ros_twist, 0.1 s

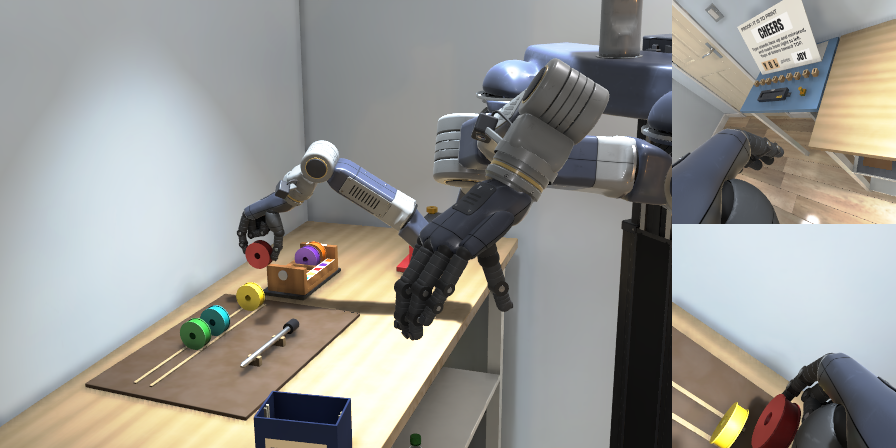R 459 -551 128, 8 -8 -99, 68 -72 12, 33, tips 15 13 124, 15 77 125, 6 45 62, -10 42 56, -22 42 51. L 533 360 339, 0 0 -100, -100 0 0, 96, tips 15 12 123, 21 -106 124, 4 -106 125, -13 -107 122, -28 -104 102. Base. Camera 963 1092 682, -37 -89 -28, -92 39 -3

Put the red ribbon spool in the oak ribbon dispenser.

right_twist: {linear: {x: -0.175, y: -0.146, z: -0.001}, angular: {x: 0.20, y: 0.16, z: 0.00}}
right_gripper: {position: 0.018}
right_thumb: {thumb_x: 0.000, thumb_y: 0.000, thumb_z: 0.000}
right_index: {index_x: 0.000, index_y: 0.000, index_z: 0.000}
right_middle: {middle_x: 0.000, middle_y: 0.000, middle_z: 0.000}
right_ring: {ring_x: 0.000, ring_y: 0.000, ring_z: 0.000}
right_little: {little_x: 0.000, little_y: 0.000, little_z: 0.000}
left_twist: {linear: {x: 0.000, y: 0.000, z: 0.000}, angular: {x: 0.00, y: 0.00, z: 0.00}}
left_gripper: {position: 0.096}
left_thumb: {thumb_x: 0.000, thumb_y: 0.000, thumb_z: 0.000}
left_index: {index_x: 0.000, index_y: 0.000, index_z: 0.000}
left_middle: {middle_x: 0.000, middle_y: 0.000, middle_z: 0.000}
left_ring: {ring_x: 0.000, ring_y: 0.000, ring_z: 0.000}
left_little: {little_x: 0.000, little_y: 0.000, little_z: 0.000}
cmd_vel: {linear: {x: 0.000, y: 0.000}, angular: {z: 0.00}}
